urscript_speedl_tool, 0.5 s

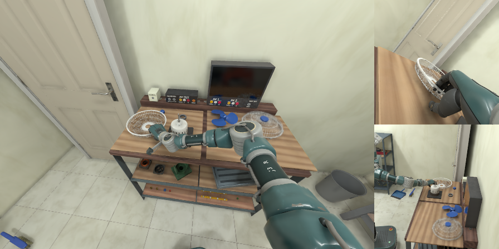R -204 559 519, -32 84 44, -54 -54 64, 27, tips 15 27 125, 21 68 126, 4 70 126, -12 70 122, -28 74 109. Base. Camera 593, 0 67 74, 100 0 0

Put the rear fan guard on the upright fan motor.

speedl(in_tool([0.001, 0.001, -0.001, 0.00, 0.00, 0.00]), a=5)
rq_move(235)
set_thumb([0.000, 0.017, -0.001])
set_index([0.000, -0.023, 0.000])
set_middle([0.000, -0.021, 0.000])
set_ring([0.000, -0.017, 0.000])
set_little([0.000, -0.017, 0.000])
set_base([0.000, 0.000, 0.000])
